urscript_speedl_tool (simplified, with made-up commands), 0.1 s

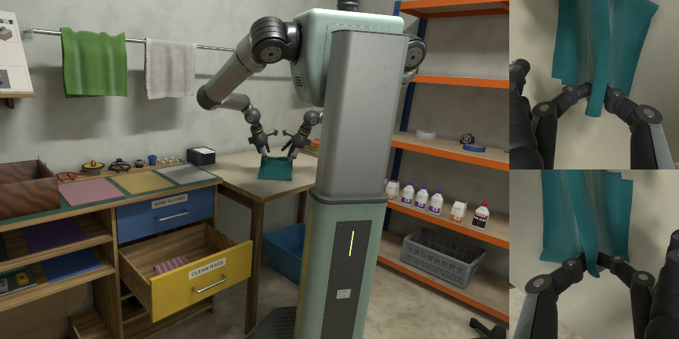R 199 432 1644, -36 92 17, -8 -21 97, 1, tips 0 -11 144, 23 88 140, 0 7 145, -23 88 141. L 80 432 1628, 33 92 22, 9 21 -97, 1, tips 0 11 144, 23 -77 145, 0 -8 146, -23 -87 141. Base. Camera 1286, 2 29 96, 100 -6 0

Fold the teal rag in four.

right: speedl(in_tool([0.036, 0.013, -0.077, -0.29, 0.04, -0.15]), a=5)
right: rq_move(255)
right: set_thumb([0.000, 0.000, 0.000])
right: set_index([0.000, 0.000, 0.000])
right: set_middle([0.000, 0.000, 0.000])
right: set_ring([0.000, 0.000, 0.000])
left: speedl(in_tool([0.022, 0.000, -0.075, 0.25, 0.00, 0.02]), a=5)
left: rq_move(255)
left: set_thumb([0.000, 0.000, 0.000])
left: set_index([0.000, 0.000, 0.000])
left: set_middle([0.000, 0.000, 0.000])
left: set_ring([0.000, 0.000, 0.000])
set_base([0.000, 0.000, 0.00])
